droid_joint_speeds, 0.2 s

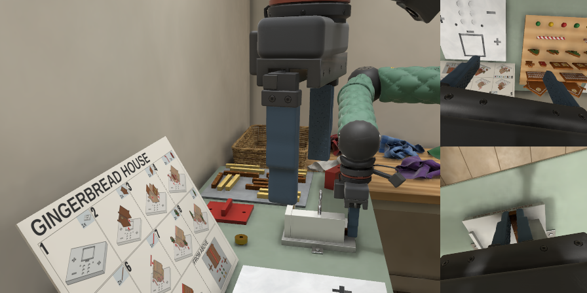R joints 88 24 -99 123 -97 83 -91, 541 74 30, 0 0 -100, -19 98 0, 12. L joints 29 105 -12 114 109 -100 21, 519 631 347, 0 0 -100, 0 100 0, 110. Torso joints 622. Base. Camera 436 968 453, 42 -87 -25, -90 -43 -2

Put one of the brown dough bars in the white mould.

[0.00, -0.01, 0.00, -0.03, 0.01, 0.00, -0.01, 0.90, 0.00, 0.00, 0.00, 0.00, 0.00, 0.00, 0.00, 0.00, 0.000, 0.000, 0.000, 0.00]
